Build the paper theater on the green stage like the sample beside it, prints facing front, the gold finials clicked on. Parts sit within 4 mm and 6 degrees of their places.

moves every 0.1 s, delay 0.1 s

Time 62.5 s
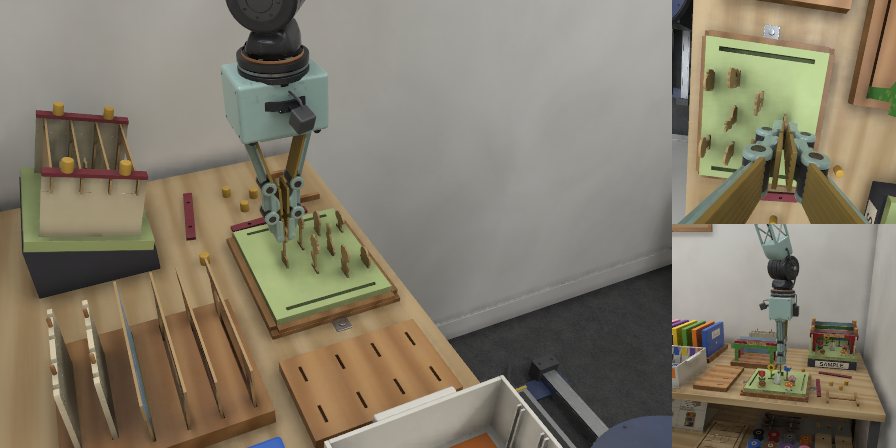C536 R482630433500600500408500461002e543445423

R500506500
R500505500
R500504500500500500510
R500502500500500500509
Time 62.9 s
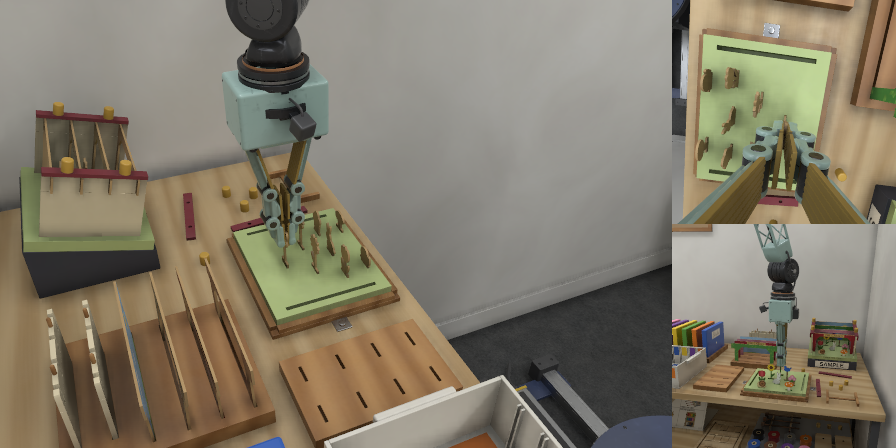C536 R482632433500600500408500461002e542447423

hold
hold
hold
hold
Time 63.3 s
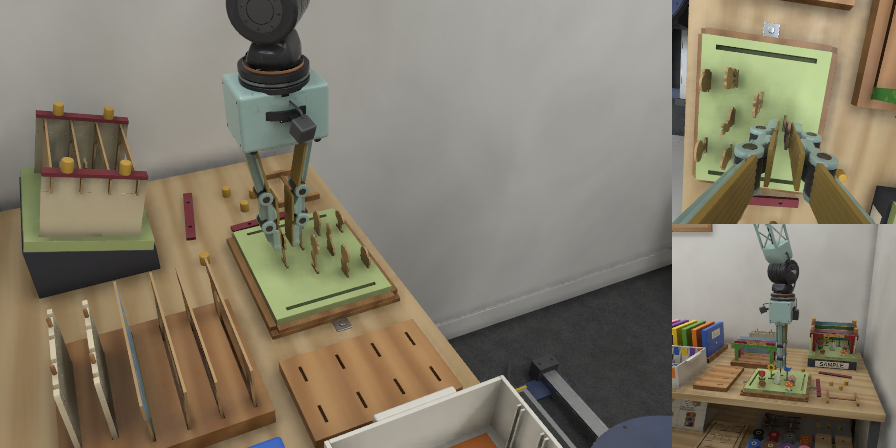C536 R482633433500600500408500461015e541447423

hold
hold
R500488500
R499477500
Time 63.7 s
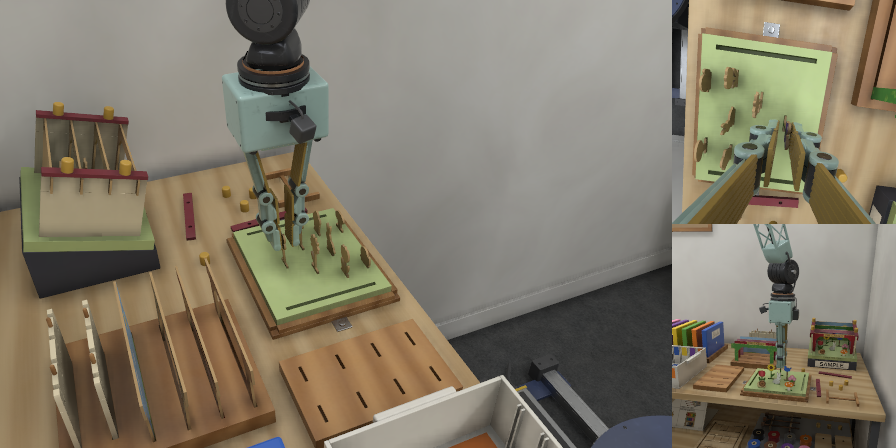C536 R482633433500600500408500461015e541447423

R498471497
R494475492500500500510
R485479482
R478482473
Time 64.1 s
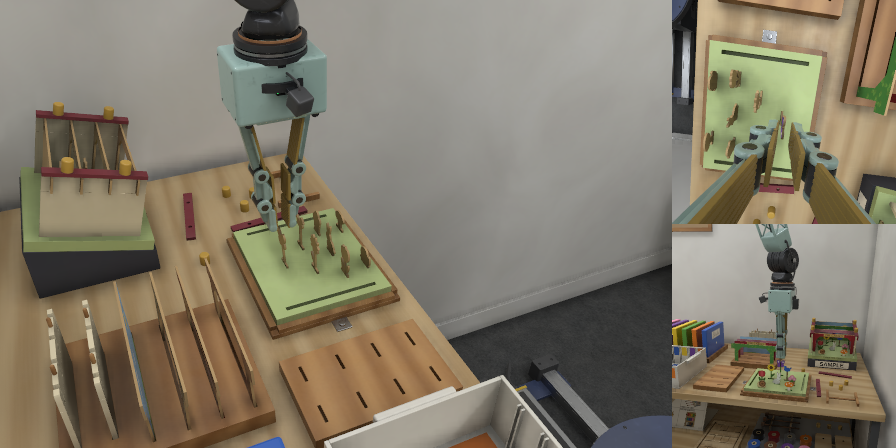C536 R480622432499600500408499461015e546440421

R471487466500500499500
R468489461
R466491460
R467493460
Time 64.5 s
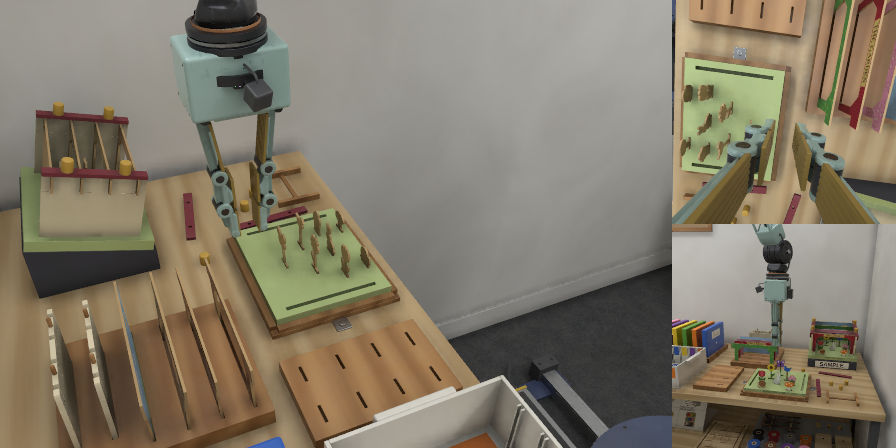C536 R469615418501600500408501461025e544440411

R467493460
R466493459
R467493460
R467494460
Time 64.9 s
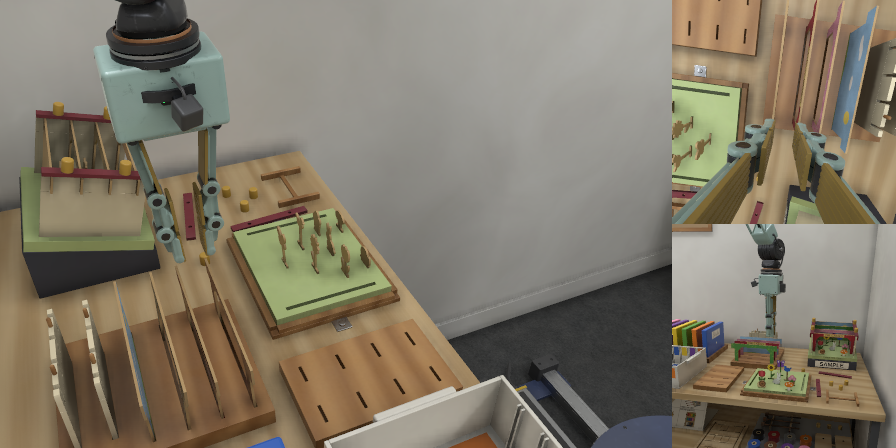C536 R454612400501600501408502461025e540447399

R466494460
R467497461
R470500463
R474504469
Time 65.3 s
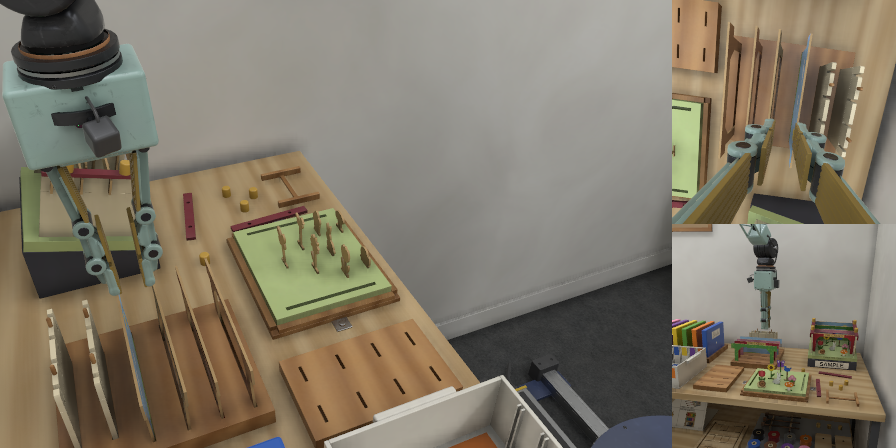C536 R440609382502600501408502461025e535456389

R482512478
R490520489
R496527496
R498530499
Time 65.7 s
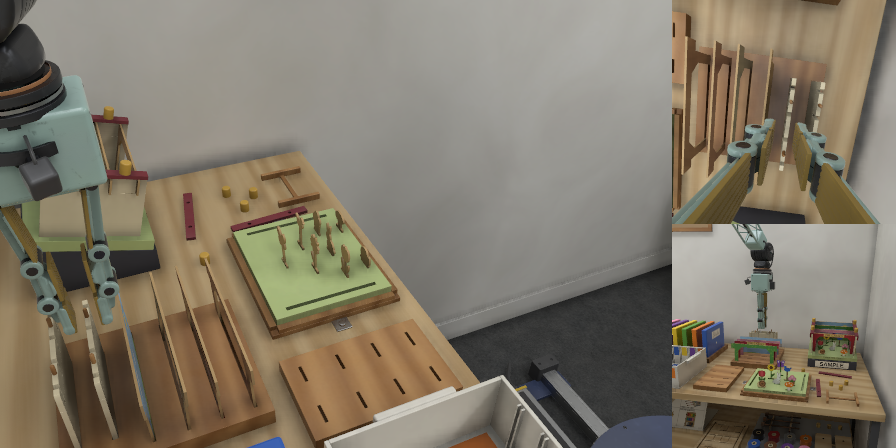C536 R432613372501600501408502461025e530467383

R500527500
R500519501
R501509501
R500503500
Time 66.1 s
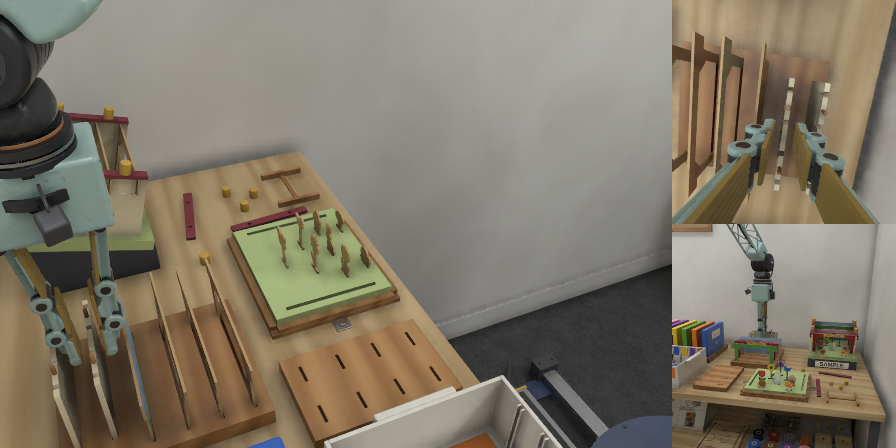C536 R431624372501600500408501461025e527473383

hold
hold
R500500500500500500475
hold
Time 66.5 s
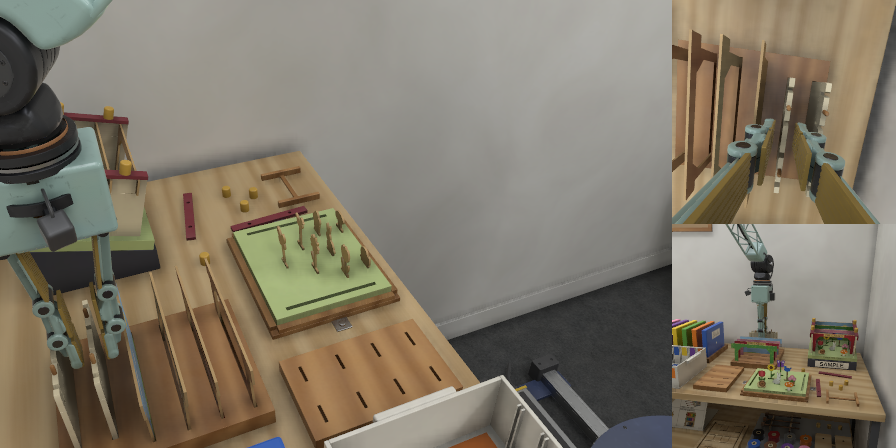C536 R431625372500600500408500461025e527473383

hold
hold
hold
hold
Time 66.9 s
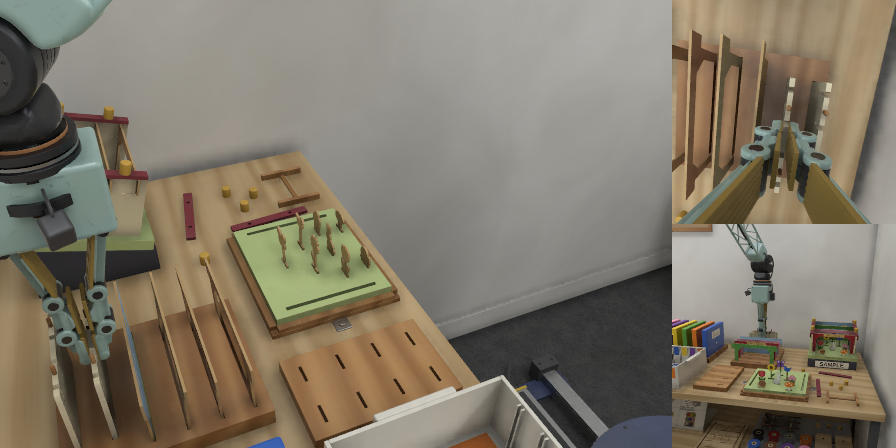C536 R431625372500600500408500461005e527473383

R500499500
R500493500
R500485500
R500476500
R501470500500499500500
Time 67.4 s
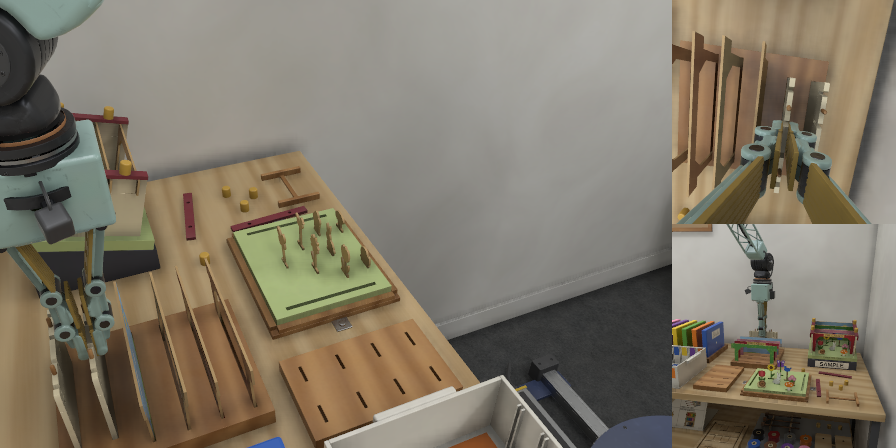C536 R431622372500600500408500461005e528471383

R501461501500495499500
R502455503500490499500
R505457509500487499500
R509465516500486499500
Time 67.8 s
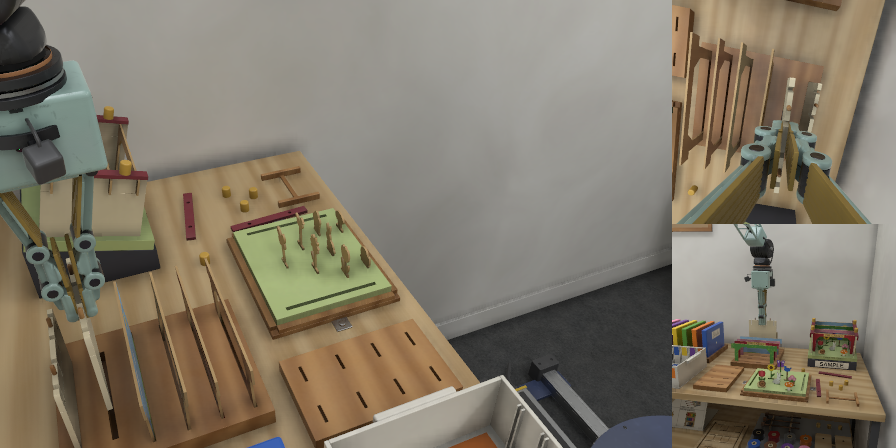C536 R431606372499600500411499454005e533461384

R514477525500485499500
R518488532500485499500
R522497538500484499500
R524502541500483499500
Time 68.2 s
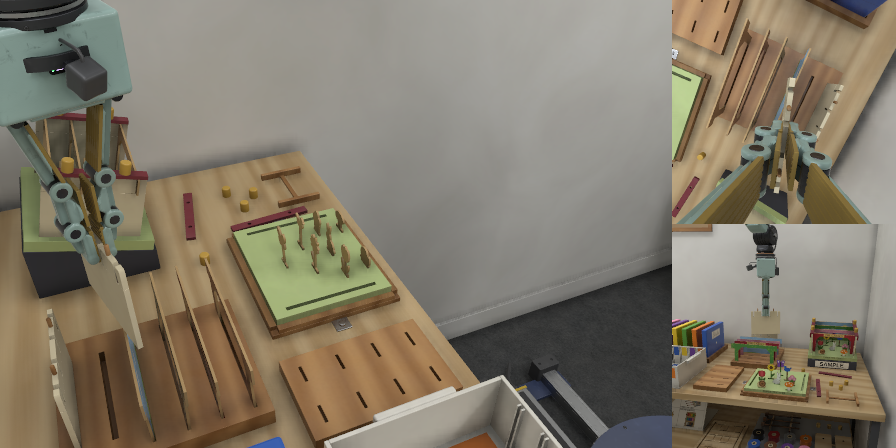C536 R437595383499600500424499435005e539449390

R525504543501482499500
R525504543501482499500
R525503542501482499500
R525503543501482498500
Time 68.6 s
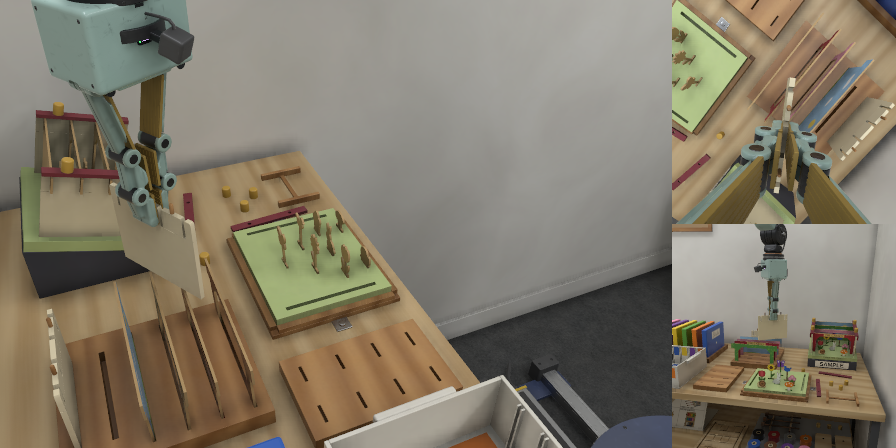C536 R448597401499600499444499417005e543441401

R525504543501483498500
R524504543501483499500
R525503543501482499500
R525503543501482499500
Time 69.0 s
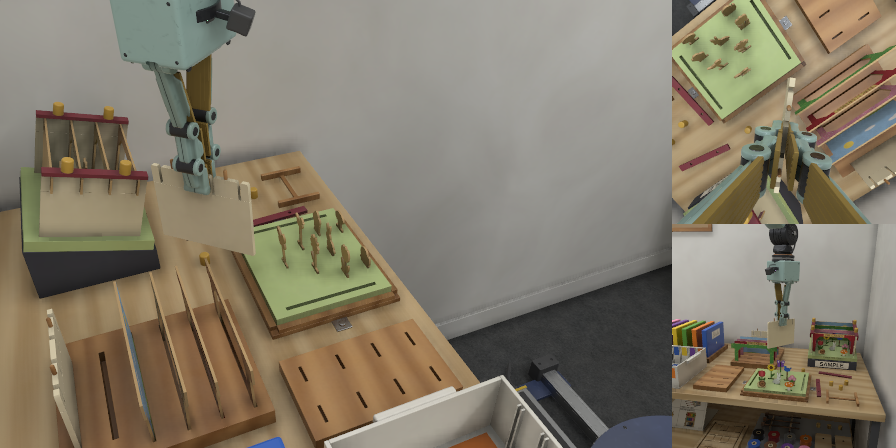C536 R459598420499600499469499405005e548436412

R525504542501482499500
R525504542501482499500
R524504542501482499500
R524505541501483499500
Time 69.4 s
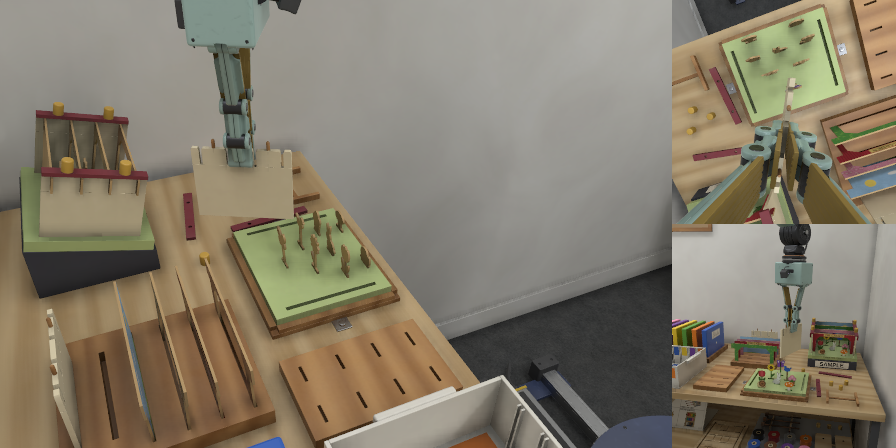C536 R470600439499600499497499400005e552432424

R522511537501484499500
R517518530501485500500
R512527521501486499500
R508531513502487499500
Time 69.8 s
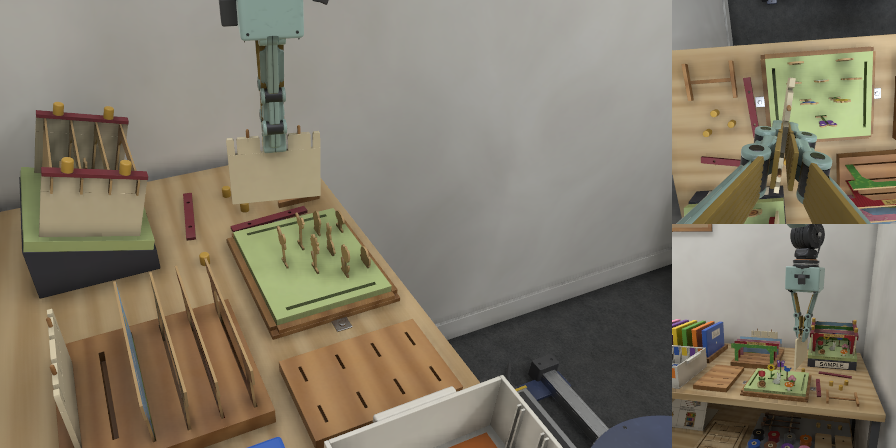C536 R479605455499600499522499402005e555432434

R503527506502490500500
R501519502501493501500
R501512500500496501500
R500509500500498500500
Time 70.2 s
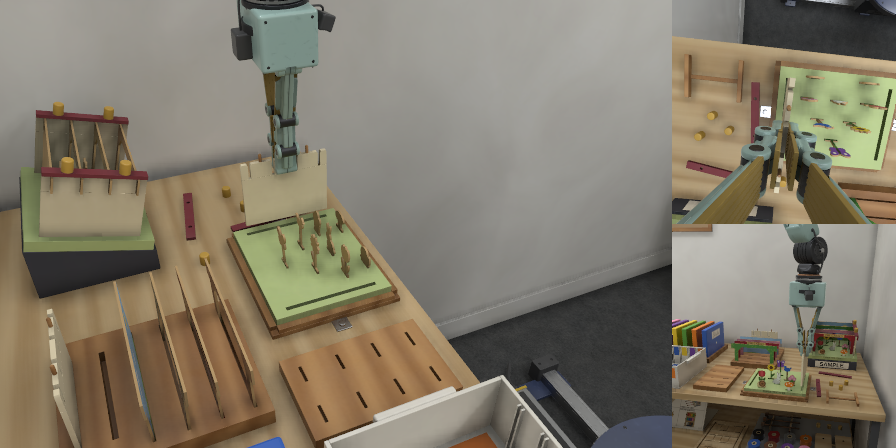C536 R481617459500600500537500407005e551439438

R500505500
hold
hold
hold
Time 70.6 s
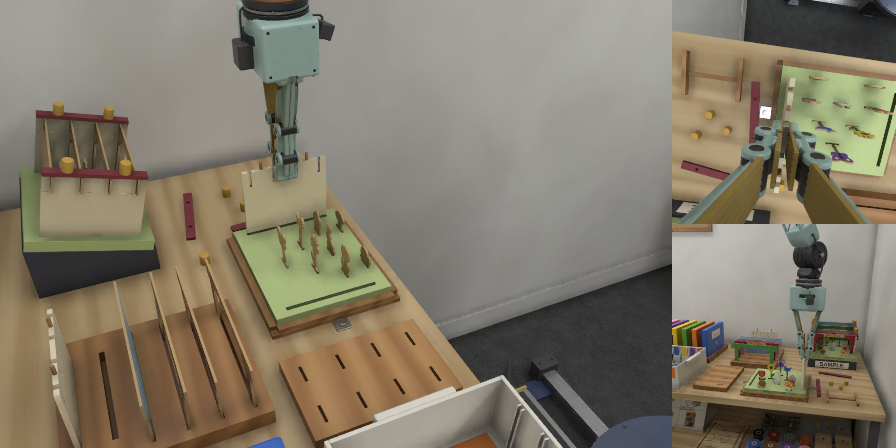C536 R481619459500600500539500408005e549441438

hold
R501501499
R501502499
R500503500
R500504500
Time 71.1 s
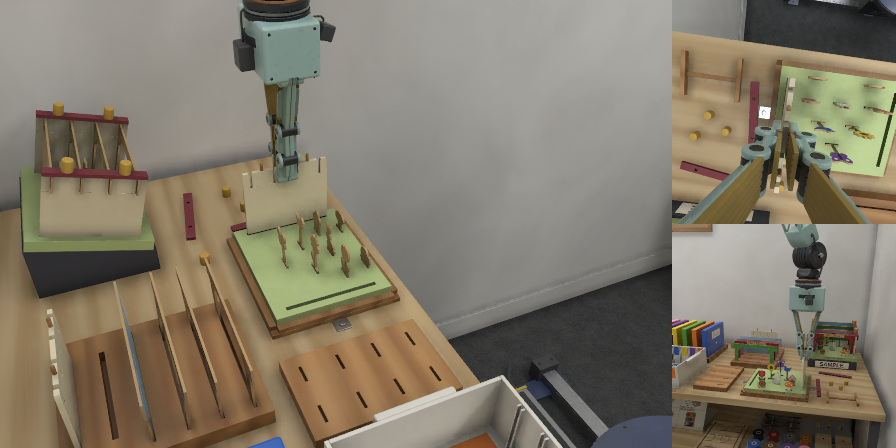C536 R481620458500600500539500408005e549441438

R500505500
R500506500
R500505500
R500504500
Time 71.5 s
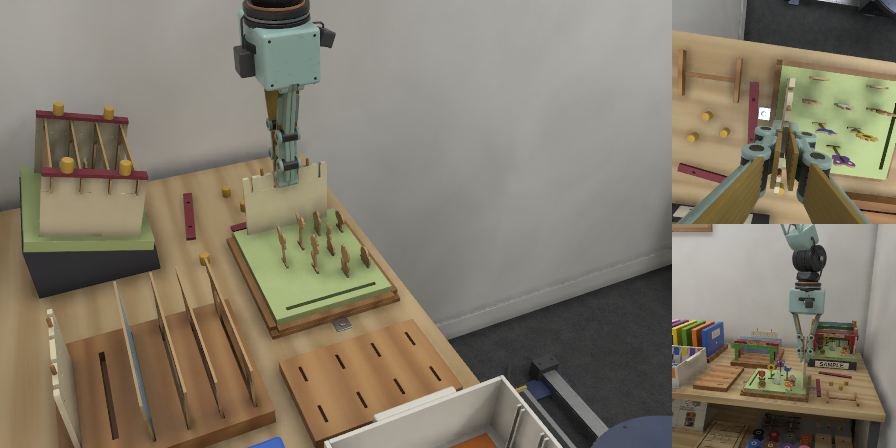C536 R481622458500600500539500408005e548442438

R500503500500500500510
R500502500500500501506
R500500500500500500500
hold
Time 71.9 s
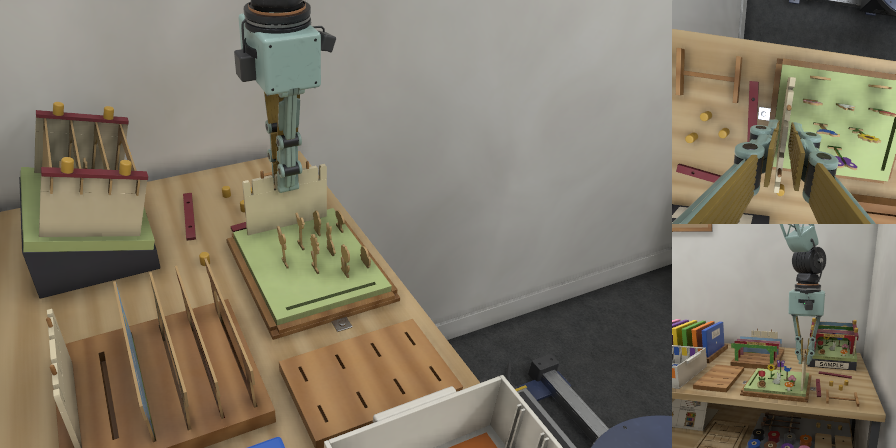C536 R481623458500600500539500408016e548443438

hold
hold
hold
hold
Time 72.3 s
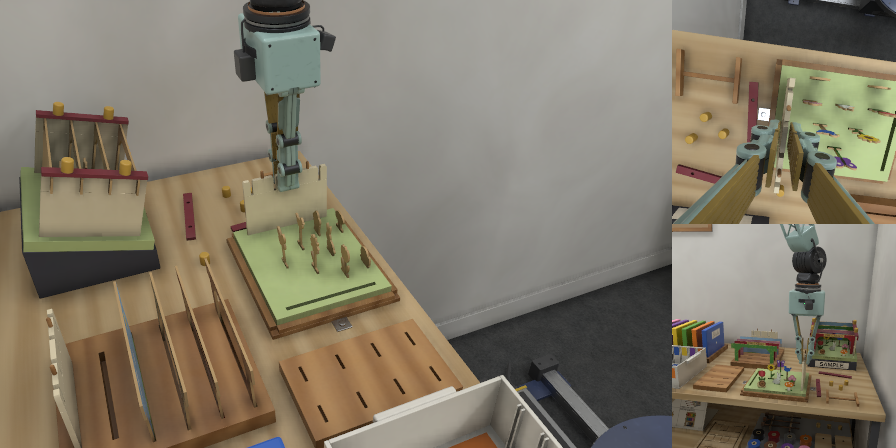C536 R481623458500600500539500408012e548443438

hold
R500498500
R500488500
R500477500500500500513
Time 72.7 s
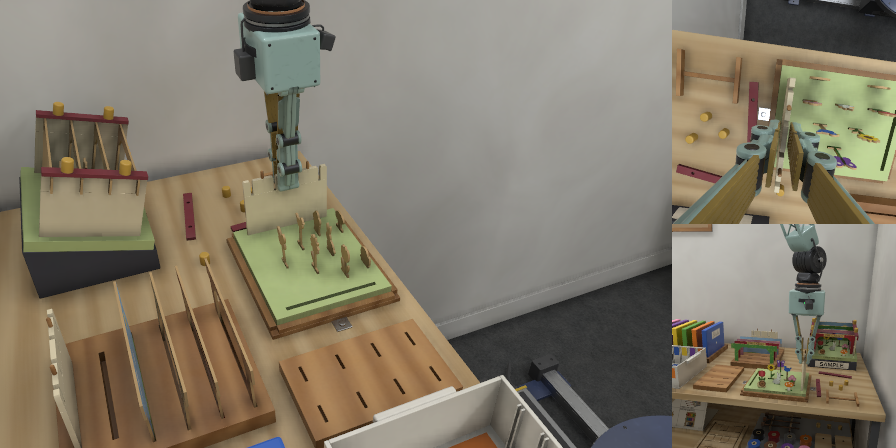C536 R482622458500600500539500408012e548443438

R499471499500501500500
R498472496500504500500
R492477487500508499500
R485484477500512499500
